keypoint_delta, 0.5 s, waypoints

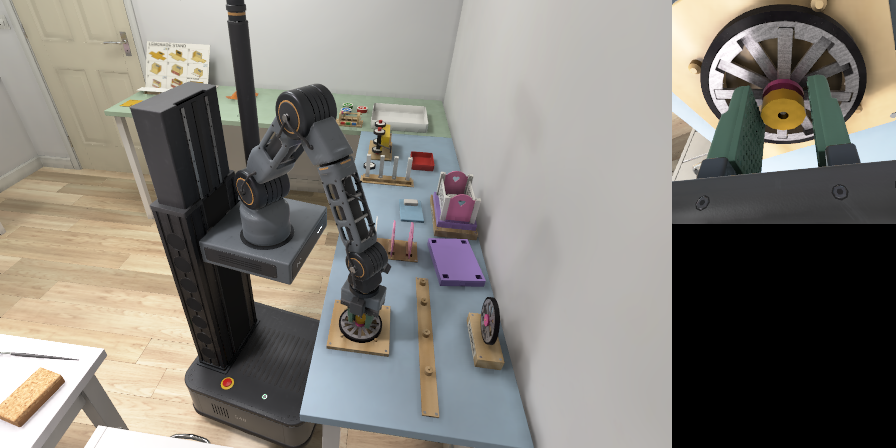R 81 742 621, 0 100 0, 91 0 -42, 33. Base. Camera 785, 1 59 81, 100 -2 0

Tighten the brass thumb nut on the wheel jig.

R499500500509501444494501556 B500500500
